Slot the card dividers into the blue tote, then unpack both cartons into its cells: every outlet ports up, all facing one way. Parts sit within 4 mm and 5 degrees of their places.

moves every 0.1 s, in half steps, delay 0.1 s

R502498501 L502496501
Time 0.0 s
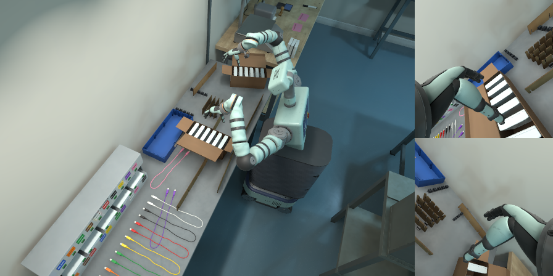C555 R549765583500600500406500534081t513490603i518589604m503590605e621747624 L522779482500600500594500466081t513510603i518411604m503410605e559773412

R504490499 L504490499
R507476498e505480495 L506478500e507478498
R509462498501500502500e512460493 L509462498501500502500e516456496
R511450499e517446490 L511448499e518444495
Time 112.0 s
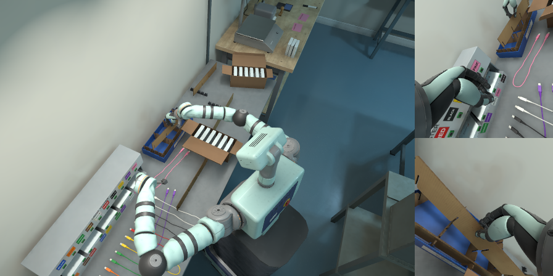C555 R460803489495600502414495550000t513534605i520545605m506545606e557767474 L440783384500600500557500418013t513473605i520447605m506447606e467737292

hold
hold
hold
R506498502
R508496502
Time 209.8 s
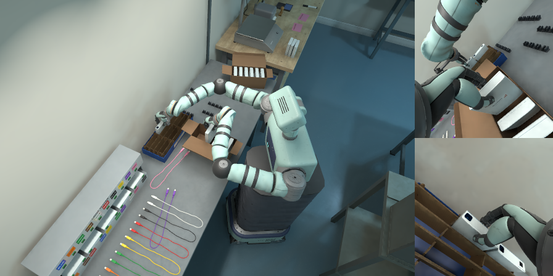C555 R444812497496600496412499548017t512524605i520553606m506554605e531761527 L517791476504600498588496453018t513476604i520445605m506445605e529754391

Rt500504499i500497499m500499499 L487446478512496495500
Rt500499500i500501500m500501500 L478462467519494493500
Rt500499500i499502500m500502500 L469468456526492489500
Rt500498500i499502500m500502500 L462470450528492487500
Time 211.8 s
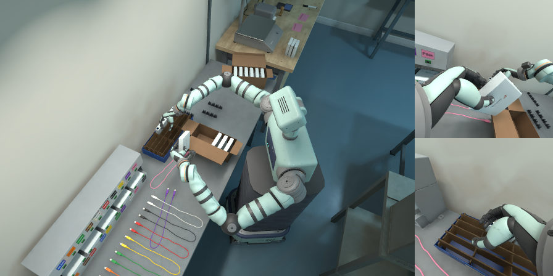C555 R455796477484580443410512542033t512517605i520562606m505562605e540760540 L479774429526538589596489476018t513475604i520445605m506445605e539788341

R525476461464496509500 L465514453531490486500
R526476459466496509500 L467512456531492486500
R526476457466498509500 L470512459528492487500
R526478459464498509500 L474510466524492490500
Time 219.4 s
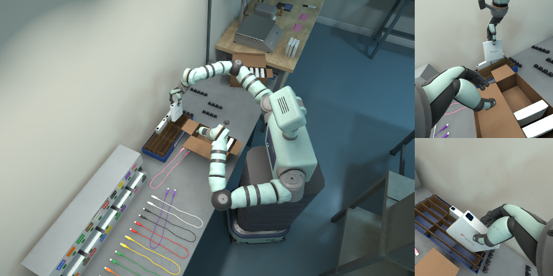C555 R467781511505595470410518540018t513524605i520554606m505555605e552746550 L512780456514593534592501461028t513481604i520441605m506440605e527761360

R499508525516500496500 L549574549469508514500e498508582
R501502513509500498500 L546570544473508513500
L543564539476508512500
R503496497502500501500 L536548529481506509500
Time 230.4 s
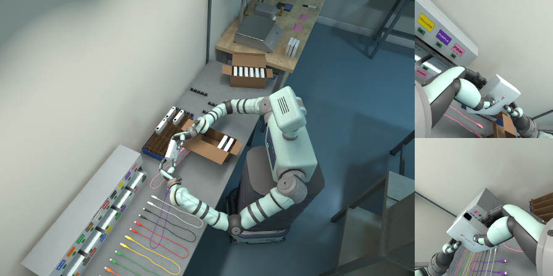C555 R471780435478493403404519520017t512524605i521553606m505554605e546803527 L466778415520501598596482480024t513479604i520443605m506443605e546802345

Lt500502500
Li500499500
R503496503 L502498499i500499500m500499500
R505498514 L501498488
R506498522 L498496477t500499500i500501500
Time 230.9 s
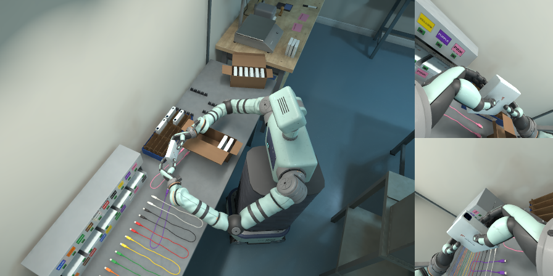C555 R471780435479493403404519520017t512524605i521553606m505554605e546803527 L466778415520501598596482480029t513482604i520440605m506440605e546802345

R505498528507500498500 L501494473498502501500i500501500m500501500
R500498531516500496500 L506492477493502502500
R495496532523498492500 L518490497488502505500
R491494533530498490500 L531488517483504510500
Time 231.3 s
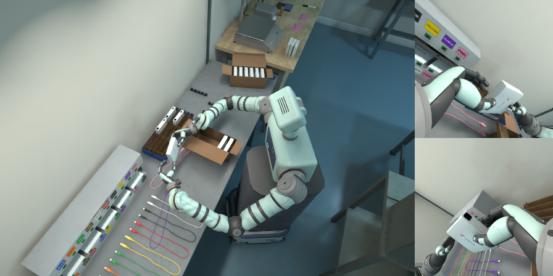C555 R471781441478498402404519521017t512524605i521553606m505554605e547798533 L466778410521503598596482480028t513481604i520441605m506440605e546801343

R490494535532498490500 L545482533476508512500
R490496537534498489500e486396529 L553480542471508515500
R487494538535498487500 L556480545469508514500
R487494538535498487500 L556480545467510514500
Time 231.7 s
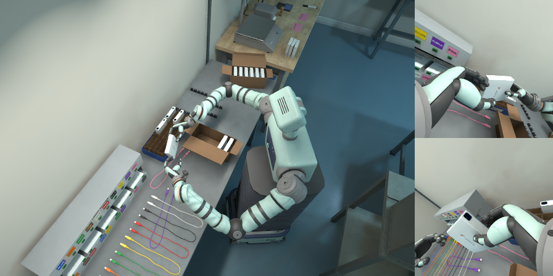C555 R469781448481523405405522524017t512524605i521553606m505554605e544777542 L475776416524522595597487479028t513481604i520441605m506441605e546798339

R488494536534498489500 L556482545467510516500
R488496534534498489500 L558484547469510516500
R488496534534498489500 L558486547469508514500
R488494534534496489500 L558488547469508514500e475462514
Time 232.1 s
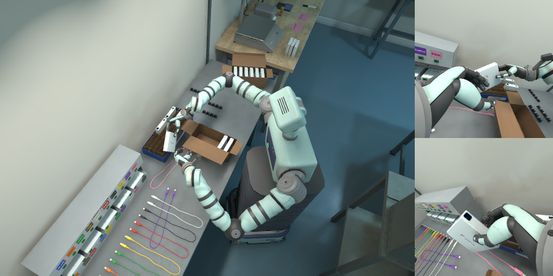C555 R465782457485548414407523529017t512524605i521553606m505554605e543762543 L487773426526547584596492475028t513481604i520441605m506441605e542789337

R488494534537498487500 L556490545469510516500e474462520
R489496532537498487500 L556492546469510516500e473454524
R489496532534498489500 L558494547469508514500e471448529
R489496532534498489500 L559494548469508514500e471446536
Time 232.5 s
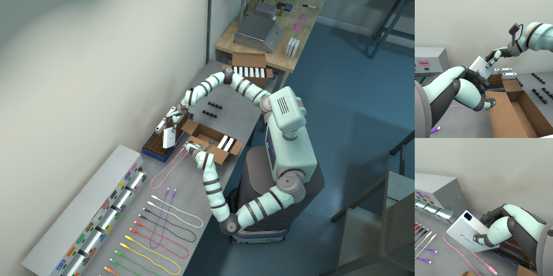C555 R462782465492570429409523533017t512524605i521553606m505554605e541754541 L499773436524569569595497470028t513481604i520441605m506441605e537780340

R489498532534498489500 L559498548467510514500e471446544
R487498532534498489500 L558506547467510516500
R487498532534498489500 L558522547469508516500
R488496530534498489500 L558536547469508514500
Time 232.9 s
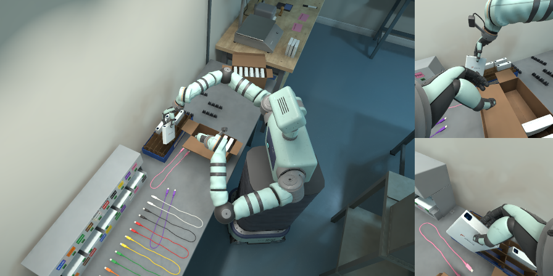C555 R459783473500586449410522537017t512524605i521553606m505554605e537749536 L511774446519586548594499465028t513481604i520441605m506441605e531768349

R490498530534498489500 L558552547469510514500
R487498532536498489500 L558566545469510514500
R488498530536498489500 L556572545471508515500
R488498530534498491500 L554574544472508513500e498504582
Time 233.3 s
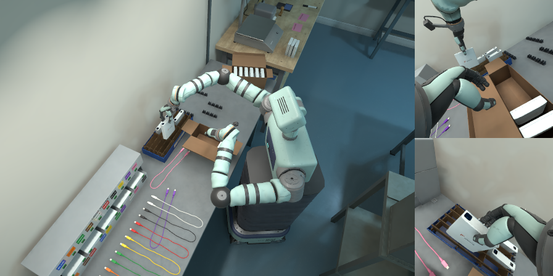C555 R456784481509596474411520541017t512524605i521553606m505554605e533745529 L522786456511596525591500459028t513481604i520441605m506441605e527761364

R491498526532498490500 L551568539474506511500e502506582
R494498523527500491500 L545558533478506511500e505504572
R496498515520500495500 L533540524483504508500e506504554
R496496507513498497500 L521524514490502506500
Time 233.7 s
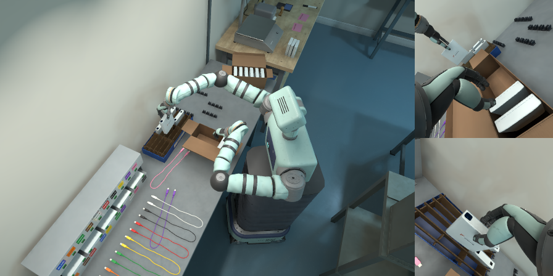C555 R454784489517598496412517544017t512524605i521553606m505554605e529743522 L532802465502600505589500454028t513481604i520441605m506441605e527761381

R499496502 L511510505495502503500
hold
hold
hold
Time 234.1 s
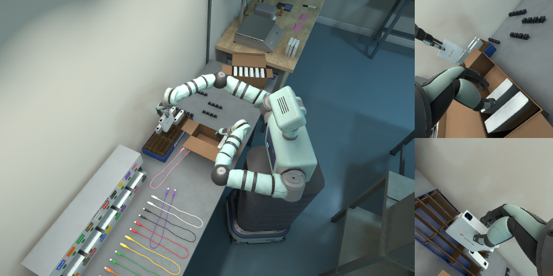C555 R453784490518598502412516544017t512524605i521553606m505554605e529743520 L535806467500600500588500453028t513481604i520441605m506441605e528761386

hold
R504504501498506501500 L504506499
R505512504498510501500 L504514499
R506518502498508501500 L502520499
R506522500 L502522499
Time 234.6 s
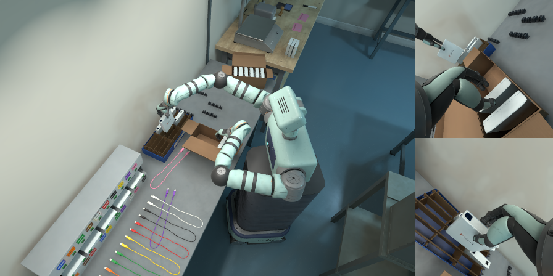C555 R453786491518598501413516548017t512524605i521553606m505554605e529744521 L535807467500600500588500453028t513481604i520441605m506441605e528763386

R506526500 L501520498
R508530500 L501516498499500498500t500498500i500503500m500502500
R508526500 L500512500t500496500i500505500m500504500
R506520500 L498510499499500498500t500496500m500504500
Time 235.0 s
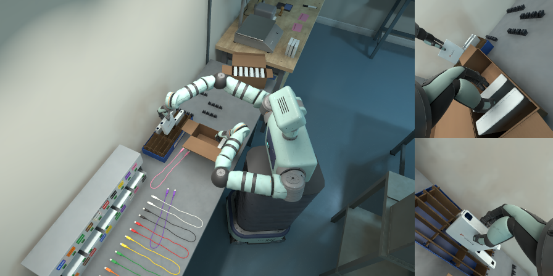C555 R454793491518598499414516549017t512524605i521553606m505554605e529747522 L535812467501600499588499453027t513481604i520441605m506441605e528766386

R499516498 L501504498499500498500t500496500i500505500m500504500
R493514496 Lt500501500i500505500m500504500
R500510494505498505500 Li500499500m500505500
R511508491505498514500 Lt500494498i500502499m499501499
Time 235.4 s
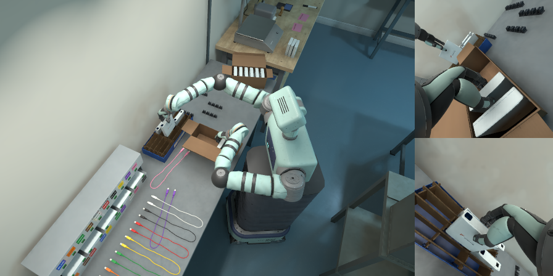C555 R453798491518598500414516549017t512524605i521553606m505554605e528749522 L534814467503600498588497453020t513478605i520446606m506445605e528767386

R520508495501498519500 Lt501487497i499503499m499502499
R524508503495500519500t502516495i498488496m500495498 Lt501482495i499507498m499504498
R517502505494500513500 Lt501485496
Li499509497m500507497
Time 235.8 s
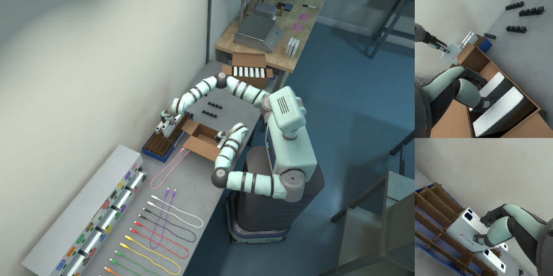C555 R456800491505600500412505548017t512524605i521553606m505554605e532750528 L534814467503600499588497453018t513476604i520446605m505446605e528767386

L501498498
hold
Li499508498
hold
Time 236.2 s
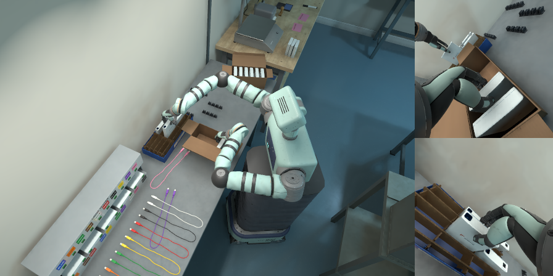C555 R456801491504600499412504548018t512524605i521553606m505555605e533750530 L534814467503600499588497453018t513476604i520446605m505446605e528767386

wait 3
L503498497
hold
hold
R503506497499500502500 L501484498
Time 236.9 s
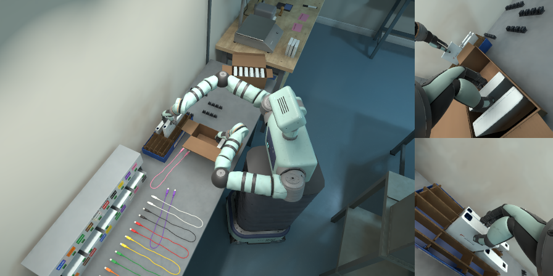C555 R456801491504600499412504548018t512524605i521553606m505555605e533750530 L534814467502600499588497453018t513476604i520446605m505446605e528767386

R505518497 L501466498
R506530500499502504500 L502442499
R506538500498504506500 L503420497
R506536500498502506500 L503406497
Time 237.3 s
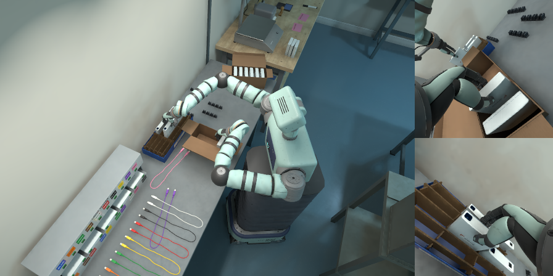C555 R457806491501600498413502549018t512524605i521553606m505555605e533752530 L534805467503600499588497453018t513477604i520446605m505446605e528762386

R507532498 L502402499e501442496
R504524499499500502500 L496412493503500497500
R504516499t502513497i498491497m500496499 L487428486507498496500
R503506497t501504499i499497499m500499500 L472446474516496494500
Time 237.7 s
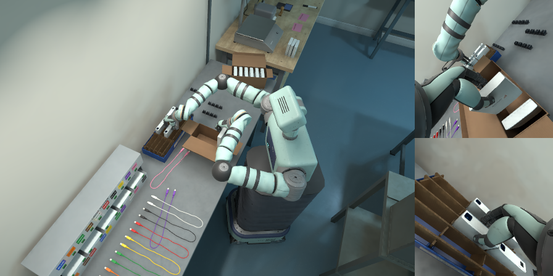C555 R457813491499600497413501549018t512524605i521553606m505555605e533756531 L533786466504600500588497453018t513477604i520446605m505446605e528749385

Rt500499500i500501500m500501500 L460462464524494488500
Rt500499500i500501500m500501500 L452470456531492486500
Rt500498500i500502500m500502500 L447472452533490486500e498562425
Rt500498500i500502500m500503500 L445472452533490486500
